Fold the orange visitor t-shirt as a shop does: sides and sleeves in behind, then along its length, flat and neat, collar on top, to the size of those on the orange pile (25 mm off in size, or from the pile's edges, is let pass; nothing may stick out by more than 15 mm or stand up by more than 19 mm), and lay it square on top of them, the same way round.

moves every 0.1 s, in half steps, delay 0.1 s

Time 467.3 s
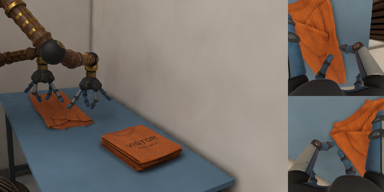C517 R429645655499600500434499575022t500479679i640500663m500521679r354500657e403552557 L359640653499600501456500410034t500527679i646500658m500474679r356500659e257586665

R519498501501524498500 L529502434499488497500
R515498499501522498500 L526504443498488499500e534492468
R513498501501520498500 L524504449498486499500
R506498500500518500500 L521504457501484498500
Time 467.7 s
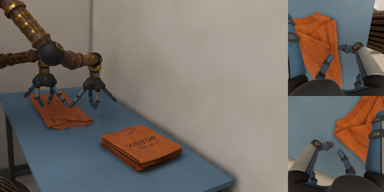C517 R434646655499600501452499588022t500479679i640500663m500521679r354500657e401554559 L367641636499600500467500406034t500527679i646500658m500474679r356500659e266584657

R503498499500514500500 L517506466501484498500
R498500499498512499500 L515506472499484497500
R494500498498512499500 L516506476498480499500
R491502496501512498500 L516508476498478499500
